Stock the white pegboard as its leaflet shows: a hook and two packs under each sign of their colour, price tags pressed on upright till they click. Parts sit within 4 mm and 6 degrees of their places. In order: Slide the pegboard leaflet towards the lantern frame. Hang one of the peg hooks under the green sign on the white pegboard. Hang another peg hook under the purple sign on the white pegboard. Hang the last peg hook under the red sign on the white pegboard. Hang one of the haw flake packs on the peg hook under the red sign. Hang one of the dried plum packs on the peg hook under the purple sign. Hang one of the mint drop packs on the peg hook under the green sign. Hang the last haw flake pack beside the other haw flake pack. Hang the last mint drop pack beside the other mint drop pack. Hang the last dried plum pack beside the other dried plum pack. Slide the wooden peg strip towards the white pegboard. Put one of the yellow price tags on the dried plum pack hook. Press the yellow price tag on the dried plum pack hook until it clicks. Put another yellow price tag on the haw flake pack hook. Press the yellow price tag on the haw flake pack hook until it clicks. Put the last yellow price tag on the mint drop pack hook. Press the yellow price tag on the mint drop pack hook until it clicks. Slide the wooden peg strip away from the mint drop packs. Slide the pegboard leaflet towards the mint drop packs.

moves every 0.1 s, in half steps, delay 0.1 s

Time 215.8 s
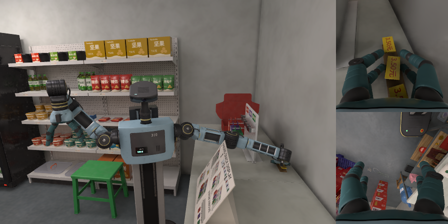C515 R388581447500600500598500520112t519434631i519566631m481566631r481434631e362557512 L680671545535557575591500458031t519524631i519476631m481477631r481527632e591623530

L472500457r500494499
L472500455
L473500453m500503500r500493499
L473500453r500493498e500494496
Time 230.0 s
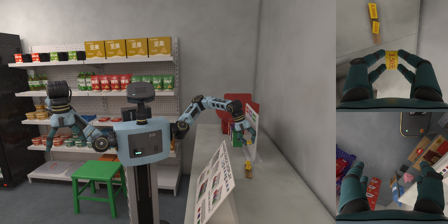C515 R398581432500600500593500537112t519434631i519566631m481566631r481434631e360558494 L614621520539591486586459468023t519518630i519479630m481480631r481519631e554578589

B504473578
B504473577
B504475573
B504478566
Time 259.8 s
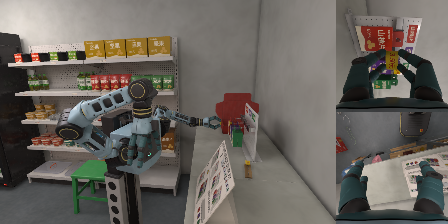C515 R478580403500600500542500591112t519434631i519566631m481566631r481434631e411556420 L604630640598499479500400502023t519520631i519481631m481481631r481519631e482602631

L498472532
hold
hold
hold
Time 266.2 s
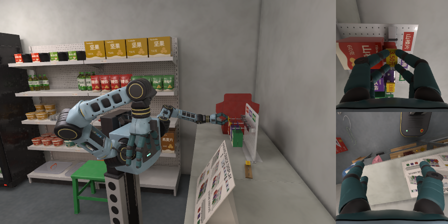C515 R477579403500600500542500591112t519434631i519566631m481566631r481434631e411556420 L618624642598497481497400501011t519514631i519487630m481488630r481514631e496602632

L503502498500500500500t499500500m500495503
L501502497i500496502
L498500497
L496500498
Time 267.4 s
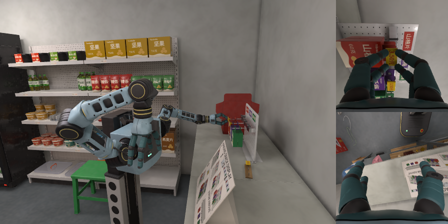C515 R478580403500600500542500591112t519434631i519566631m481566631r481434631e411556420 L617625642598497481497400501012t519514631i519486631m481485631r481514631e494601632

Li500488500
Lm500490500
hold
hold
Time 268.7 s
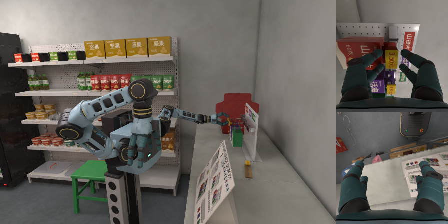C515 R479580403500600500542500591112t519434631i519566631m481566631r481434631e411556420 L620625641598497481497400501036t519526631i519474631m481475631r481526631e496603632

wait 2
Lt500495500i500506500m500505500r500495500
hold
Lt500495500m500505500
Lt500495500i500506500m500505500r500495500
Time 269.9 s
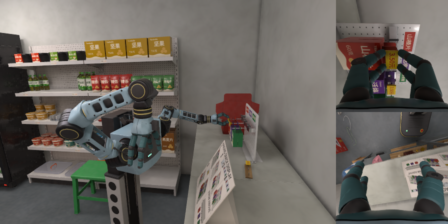C515 R479580403500600500542500591112t519434631i519566631m481566631r481434631e411556420 L620625641598497481497400501023t519519631i519480631m481480631r481519631e496603632

Lm500531484
L495498499
L493498500
L491498501
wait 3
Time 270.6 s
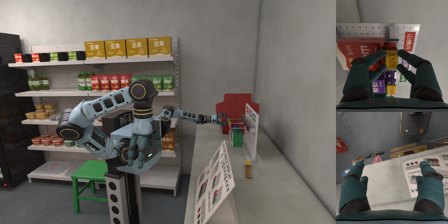C515 R479580403500600500542500591112t519434631i519566631m481566631r481434631e411556420 L620625641598497481497400501022t519519630i519481631m481481631r481519631e496602632

L494494501t500482493i500529486m500528487r500473487
L496492505t500483493i500527487m500527487r500475488
L497494506t500484494i500526488m500525489r500476489
L498498508t500485494i500525489r500477490
L497500506m500524489
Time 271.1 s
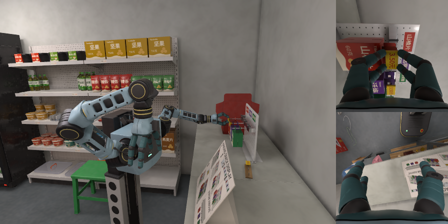C515 R479580403500600500542500591112t519434631i519566631m481566631r481434631e411556420 L620624642598497480497400501022t519519630i519481631m481481631r481519631e497602632

Li500524490m500523490
Lr500478490
Lt500486495r500478491
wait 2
Lt500493498i500512496m500512496r500489496
Lt500499500i500499500m500499500r500499500
Lt500502500i500498500m500498500r500502500
Lt500504500i500496500m500496500r500504500
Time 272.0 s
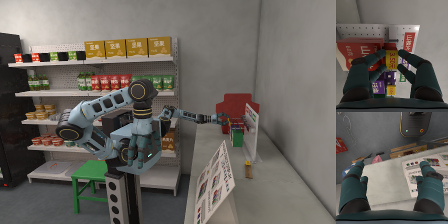C515 R479580403500600500542500591112t519434631i519566631m481566631r481434631e411556420 L620625642598497480497400501024t519520631i519480631m481480631r481520631e497602631

Lt500507500i500493500m500493500r500507500
Lt500507500i500493500m500493500r500507500
Lt500504500i500495500m500495500r500505500
Li500498500m500498500
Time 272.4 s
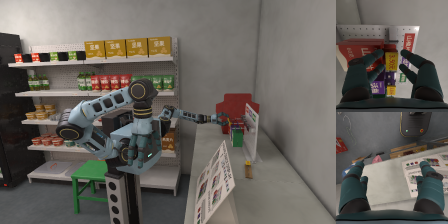C515 R479580403500600500542500591112t519434631i519566631m481566631r481434631e411556420 L620625643598497481497400501036t519526631i519474631m481474631r481526631e497602631

hold
hold
L470498504
L444502500
L430520472e429504502
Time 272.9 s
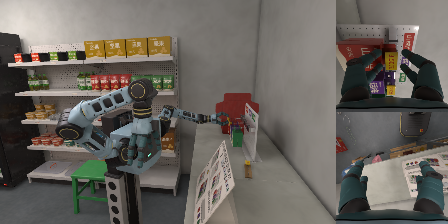C515 R479580403500600500542500591112t519434631i519566631m481566631r481434631e411556420 L620625643598497481497400501040t519528631i519472631m481472631r481528631e496602632

L433540430e424528501
Re498500501 L445558391497502499500e429556498
L454566367497502499500
L462564353495502499500
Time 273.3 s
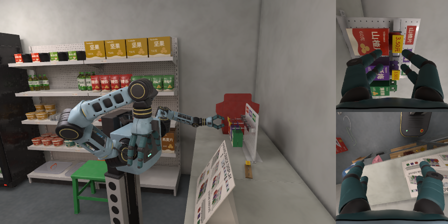C515 R478580403500600500542500591112t519434631i519566631m481566631r481434631e411556420 L608630635598497482497400501040t519528631i519472631m481472631r481528631e484606632

L465558346495502499500
L467548343492502498500e453644456
L473536340492504498500e468634449
L482520343490502499500e502558480
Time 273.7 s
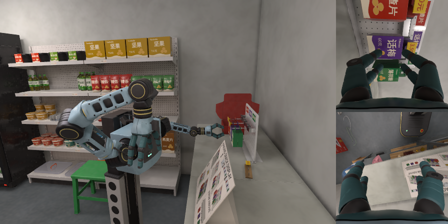C515 R478580403500600500542500591112t519434631i519566631m481566631r481434631e411556420 L602641611598495483496400504040t519528631i519472631m481472631r481528631e474626628

L489510356491500501500e548468523
L494506371492490510500e589412548
L499502392492468521500e638396544
L503500403491448536500e687402522
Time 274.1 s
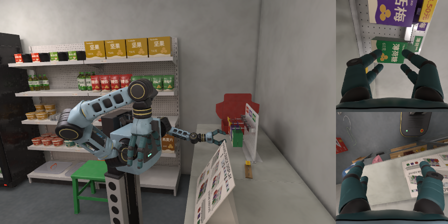C515 R478580403500600500542500591112t519434631i519566631m481566631r481434631e411556420 L599643587599493484495401510040t519528631i519472631m481472631r481528631e478628628

L503500415493436546500e719416489
L504502424492434553500e727434452
L504496432489432553500
L507486440485432549500
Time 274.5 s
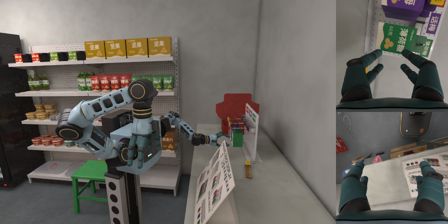C515 R479580403500600500542500591112t519434631i519566631m481566631r481434631e411556420 L600644573598516515513402517040t519528631i519472631m481472631r481528631e511613628

L510480446481430546500
L511476452476430542500
L513478455472430540500
L515478459470430536500
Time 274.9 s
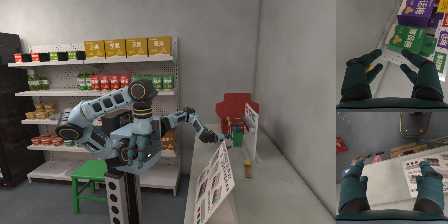C515 R479580403500600500542500591112t519434631i519566631m481566631r481434631e411556420 L601643564577544547530411534040t519528631i519472631m481472631r481528631e539603610

L516482460467430534500e557458404
L517484462464430530500e545452406
L517486466464430526500e531446414
L518486471462428522500e521450422
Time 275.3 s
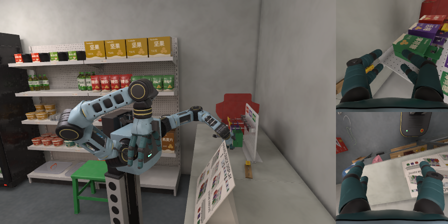C515 R479580403500600500542500591112t519434631i519566631m481566631r481434631e411556420 L603641558542566562527426561040t519528631i519472631m481472631r481528631e550596593

L518488475462428518500e515462431
L519488477461428513500e512472437
L520490479460428507500e511486447
L521490481460428503500e511500459
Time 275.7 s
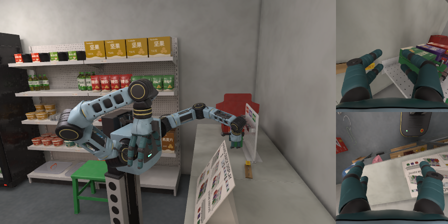C515 R478580402500600500542500591112t519434631i519566631m481566631r481434631e411556420 L605640553507582557505443582040t519528631i519472631m481472631r481528631e553589581

L520492483461428497500
L521496485465426495500
L521498485466426490500
L522500487469426486500
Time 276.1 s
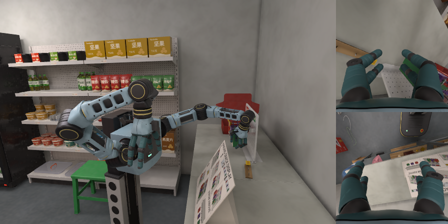C515 R479580402500600500542500591112t519434631i519566631m481566631r481434631e411556420 L609638549486593535468463587040t519528631i519472631m481472631r481528631e555590575

L523502488473426481500
L524506490475426478500
L526510489479424473500
L532516491481428472500e494506536
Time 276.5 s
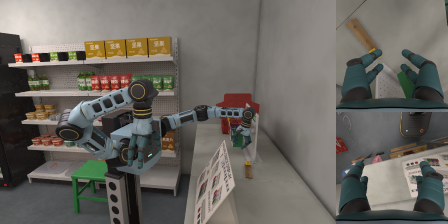C515 R479580403500600500542500591112t519434631i519566631m481566631r481434631e411556420 L613639546484598512430481569040t519528631i519472631m481472631r481528631e555592577

L541528490487438475500
L547540493492452479500
L550552498498470485500
L547554500
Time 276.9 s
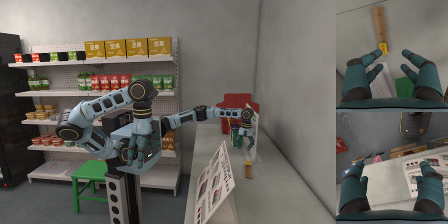C515 R478580403500600500542500591112t519434631i519566631m481566631r481434631e411556420 L620643543497600499408497538040t519528631i519472631m481472631r481528631e554594580

L534546503502498496500
L521532504
L509516504
hold
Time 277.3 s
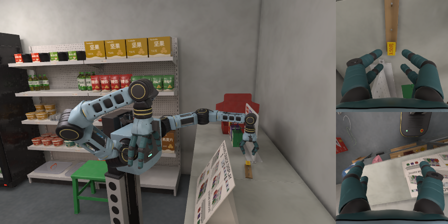C515 R479580402500600500542500591112t519434631i519566631m481566631r481434631e411556420 L626651543499600499405500532040t519528631i519472631m481472631r481528631e556598574

hold
L498500501
hold
hold
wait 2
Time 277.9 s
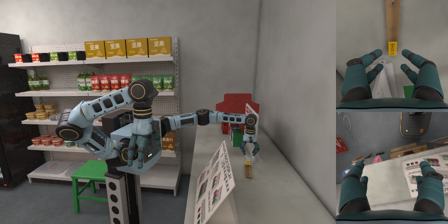C515 R479580403500600500542500591112t519434631i519566631m481566631r481434631e411556420 L627652544500600500406500533040t519528631i519472631m481472631r481528631e556598573

hold
L497498502
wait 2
L497520502
L495544503
L495566503
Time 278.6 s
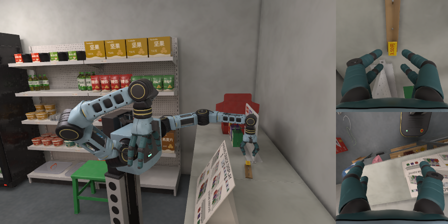C515 R478580403500600500542500591112t519434631i519566631m481566631r481434631e411556420 L627654544500600500406500533040t519528631i519472631m481472631r481528631e556599574

L496572500
L496566500
L496554500
L497538502
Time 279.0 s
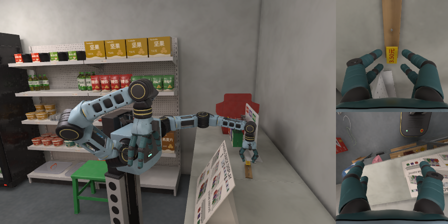C515 R479580403500600500542500591112t519434631i519566631m481566631r481434631e411556420 L627666544500600500406500533040t519528631i519472631m481472631r481528631e557604574

L498522501
L498510501
hold
hold
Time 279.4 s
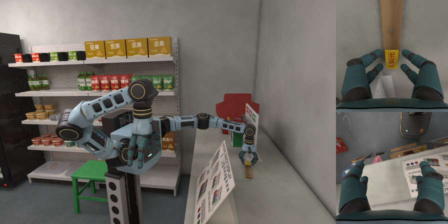C515 R479580403500600500542500591112t519434631i519566631m481566631r481434631e411556420 L627670544500600500406500533040t519528631i519472631m481472631r481528631e557606574

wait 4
Lt500495500i500506500m500505500r500495500
hold
Lt500495500m500505500r500495500
Lt500495500i500506500m500505500r500495500
Lt500495500i500506500m500505500r500495500
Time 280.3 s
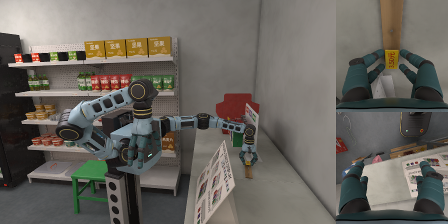C515 R479580403500600500542500591112t519434631i519566631m481566631r481434631e411556420 L627670544500600500406500533030t519523631i519477631m481476631r481524631e557606574

Lt500495500i500506500m500505500r500495500
Lt500501500i500500499m500502500r500495500
Lt500497499i500506498m500504499r500496499
Lt500493497i500513495m500511496r500490496
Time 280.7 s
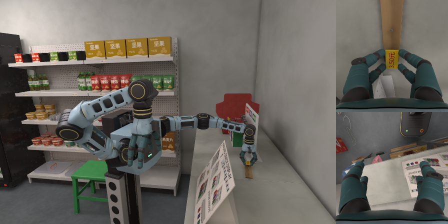C515 R478580403500600500542500591112t519434631i519566631m481566631r481434631e411556420 L627670544500600500406500533025t519520631i519479632m481479631r481521631e557606574

Lt500488496i500518494m500517494r500485494
L497494499i500518494r500484494
L497480499
L497468499
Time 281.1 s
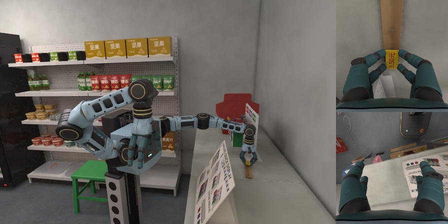C515 R479580403500600500542500591112t519434631i519566631m481566631r481434631e411556420 L627670544500600500406500533023t519519631i519480631m481480631r481519631e557606574

L498456501
L497462502
L497474502
hold
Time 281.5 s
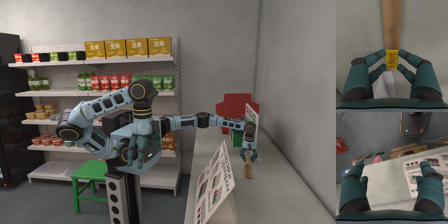C515 R478580403500600500542500591112t519434631i519566631m481566631r481434631e411556420 L627664544500600500406500533023t519519631i519481631m481480631r481519631e557604575

hold
hold
L494478494496498489500e492480530
L487456487493498476500
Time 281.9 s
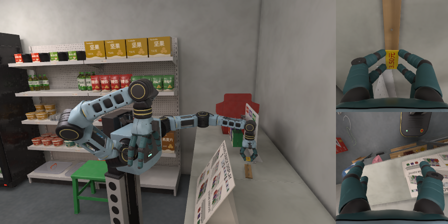C515 R479580403500600500542500591112t519434631i519566631m481566631r481434631e411556420 L627663544500600500406500533023t519519631i519481631m481480631r481519631e557603575

L475432478486500457500
L462422471481500444500
L453418467476502433500
L449418465475500426500
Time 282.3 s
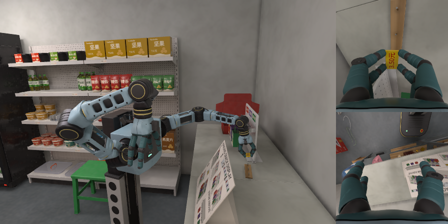C515 R478580403500600500542500591112t519434631i519566631m481566631r481434631e411556420 L624652540525596493409526531023t519519631i519481631m481480631r481519631e552598590

L451422464474502425500
L455428466472502426500
L464436470475502431500
L472446477478502439500
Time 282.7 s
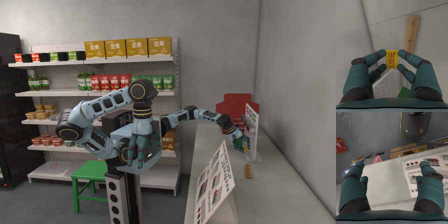C515 R478580403500600500542500591112t519434631i519566631m481566631r481434631e411556420 L617639534563575480430567525023t519519631i519481631m481480631r481519631e541599608

L481458483482502450500
L488470488486502460500
L493480492490502471500
L496488498493500481500
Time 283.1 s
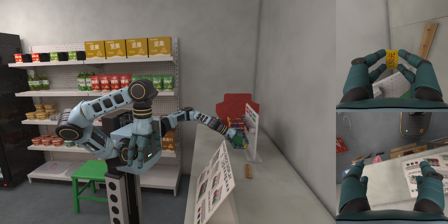C515 R479580403500600500542500591112t519434631i519566631m481566631r481434631e411556420 L614631531581551472452586517023t519519631i519481631m481480631r481519631e535603614

L497494499
L498496501498500497500
hold
hold
hold
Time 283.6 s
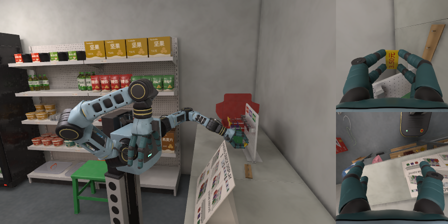C515 R479580403500600500542500591112t519434631i519566631m481566631r481434631e411556420 L614630531584546471457589515023t519519631i519481631m481480631r481519631e534604615

B499500500
B492503504
B479507511
B465512519
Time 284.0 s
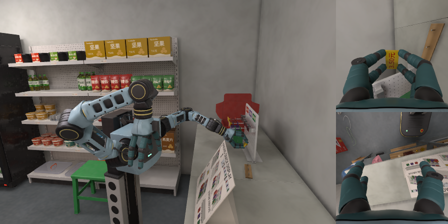C515 R479580403499600500541500591112t519434631i519566631m481566631r481434631e410556421 L613631533584546472457589515023t519519631i519481631m481480631r481519631e533604616

B453515524
L491496509 B445518528
B442518530
B444518529
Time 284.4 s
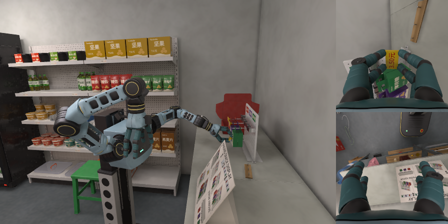C515 R470579421500600500535500594112t519434631i519566631m481566631r481434631e402556431 L595630560586545478456589511023t519519631i519481631m481480631r481519631e512604635

B452515525
B463512519
B478507511
hold
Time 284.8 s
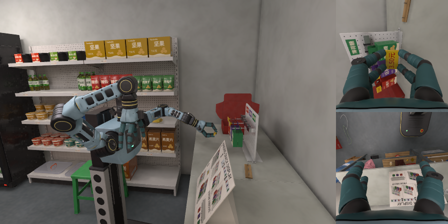C515 R461579436500600500529500596112t519434631i519566631m481566631r481434631e394556442 L577630582588545483455589508023t519519631i519481631m481480631r481519631e488604653

hold
hold
hold
hold
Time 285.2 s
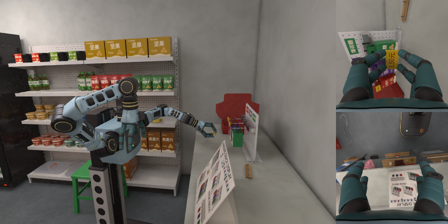C515 R463580435499600500528500596112t519434631i519566631m481566631r481434631e393556443 L578631582587546484455589509023t519519631i519481631m481480631r481519631e486604654

hold
hold
hold
L517490506497500486500
